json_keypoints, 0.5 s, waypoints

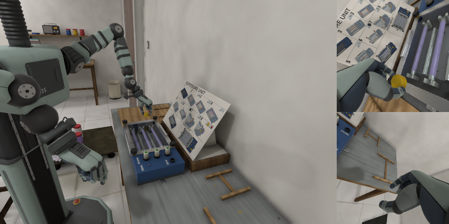R 439 -245 1012, 0 0 -100, 100 0 0, 23, tips 13 15 105, 13 64 106, 6 37 63, -8 34 55. L 400 365 926, 0 0 -100, -100 -1 0, 16, tips 13 -19 104, 14 -57 105, 5 -38 53, -8 -36 47. Base. Camera 684 -552 1376, -15 90 -42, 98 18 4
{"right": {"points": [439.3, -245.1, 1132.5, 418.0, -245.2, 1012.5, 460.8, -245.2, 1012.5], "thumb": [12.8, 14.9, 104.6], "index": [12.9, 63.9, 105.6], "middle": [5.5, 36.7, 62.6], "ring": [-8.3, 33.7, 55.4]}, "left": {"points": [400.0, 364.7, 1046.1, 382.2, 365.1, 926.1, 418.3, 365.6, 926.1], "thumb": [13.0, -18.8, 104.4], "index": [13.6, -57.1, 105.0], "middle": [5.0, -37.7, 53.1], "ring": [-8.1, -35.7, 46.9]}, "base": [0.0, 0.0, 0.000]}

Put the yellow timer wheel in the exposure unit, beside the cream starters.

{"right": {"points": [439.4, -246.2, 1132.1, 418.0, -246.2, 1012.1, 461.1, -246.2, 1012.1], "thumb": [12.7, 14.9, 104.5], "index": [12.9, 64.0, 105.5], "middle": [5.7, 37.1, 62.1], "ring": [-8.3, 33.6, 54.8]}, "left": {"points": [472.1, 196.6, 1078.4, 461.7, 196.9, 958.4, 482.9, 197.2, 958.4], "thumb": [13.7, -32.6, 101.3], "index": [14.9, -44.5, 101.8], "middle": [5.0, -37.8, 53.1], "ring": [-8.1, -35.7, 46.8]}}
